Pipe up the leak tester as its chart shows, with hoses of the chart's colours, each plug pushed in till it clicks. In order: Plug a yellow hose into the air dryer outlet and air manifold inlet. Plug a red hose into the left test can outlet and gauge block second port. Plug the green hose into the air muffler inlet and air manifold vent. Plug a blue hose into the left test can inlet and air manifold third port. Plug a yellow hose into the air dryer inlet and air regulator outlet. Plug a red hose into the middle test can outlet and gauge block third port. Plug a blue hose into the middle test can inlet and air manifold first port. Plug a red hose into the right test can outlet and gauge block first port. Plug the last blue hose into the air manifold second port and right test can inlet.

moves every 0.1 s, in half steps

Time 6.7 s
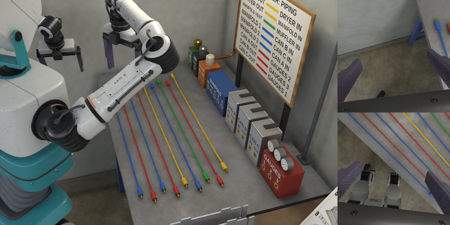C537 R459668530500600500581500442128e495613462 L389692573492591541598500518128e327625572

B503500555
B502500546
R502500500 B502500536
B501500525
L502500500 B501500513
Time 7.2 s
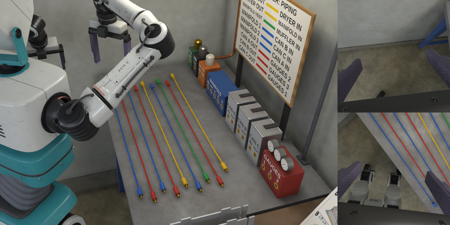C537 R448668542500600500589500454128e493613482 L372692574487591540595500532128e309625562

R502500498 L504500499 B505500504
B517500500
B532500499
B544500499
B548500500
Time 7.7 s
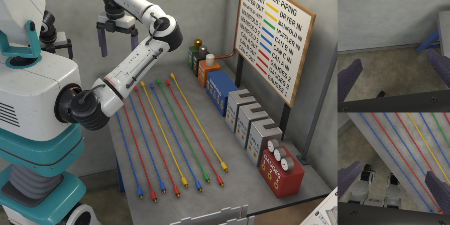C537 R455668555500600500589500454128e498613493 L380692588486591540595500532128e314625573

B544500500
B533500500
B516500500
B504500496
L497496494502502500500 B502500485
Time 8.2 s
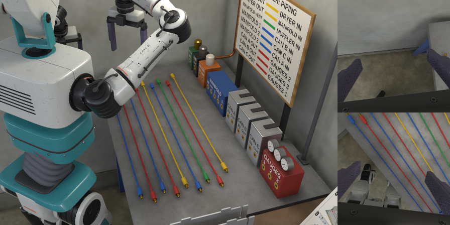C537 R461668565500600500588500453128e505613506 L386692598487591540595500531128e322625587

B506500470
R507502503 L505502503 B511500457
L505502503 B515499446
B517499438
B518499432
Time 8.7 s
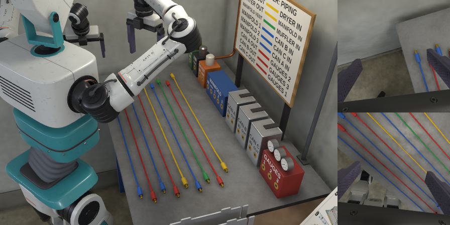C537 R481668556500600500578500437128e512613491 L414692604495591542599500511128e345625603

L502500499 B519499429
B519499428
B519499431
R501500497 B517499437
B515499445
